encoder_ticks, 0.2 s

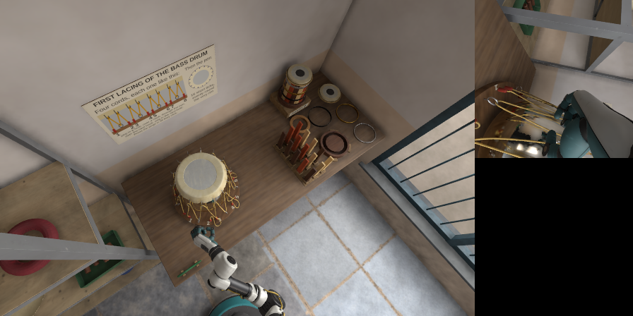R joints 15 24 116 -1 -58 -42, 562 -403 231, 52 -71 -48, 83 55 10, 12, tips 18 28 106, 17 66 108, 7 43 74, -10 41 66, -22 39 60. Torso joints 282. Base. Camera 383 -357 1405, 20 -33 -92, -81 -59 3
2221,2318,3368,2031,1387,1576,12,18,28,106,17,66,108,7,43,74,-10,41,66,-22,39,60,282,0,0,2048

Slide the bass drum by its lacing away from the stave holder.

2221,2318,3368,2032,1388,1576,12,18,28,107,17,67,107,7,43,75,-10,41,66,-21,39,59,282,-26,-33,2082
